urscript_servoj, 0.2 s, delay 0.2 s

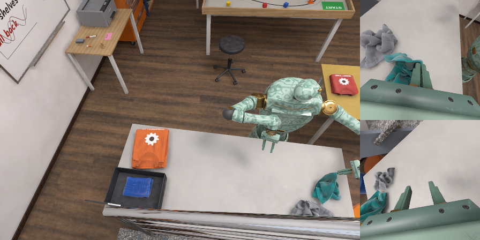R joints 129 45 -91 136 -138 109 78, 465 -156 272, 62 -2 -79, -31 -92 -23, 44. L joints 68 64 -38 88 152 -108 -26, 526 319 202, 8 -73 -68, -99 -12 1, 2. Torso joints 243. Base. Camera 1206 -483 1766, -50 -18 -85, -19 98 -9
servoj([2.2526, 0.7852, -1.5968, 2.3669, -2.4013, 1.9109, 1.3666]) # right
rq_move(152) # right
servoj([1.1947, 1.1094, -0.6652, 1.5312, 2.6511, -1.8871, -0.4562]) # left
rq_move(250) # left
set_torso([0.243])
set_base([0.000, 0.000, 0.0000])

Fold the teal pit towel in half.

servoj([2.2650, 0.7975, -1.6437, 2.4012, -2.4629, 1.8295, 1.2033]) # right
servoj([1.3061, 1.1173, -0.6834, 1.5982, 2.6469, -1.8892, -0.2818]) # left
rq_move(254) # left
set_base([0.000, 0.000, -0.0001])
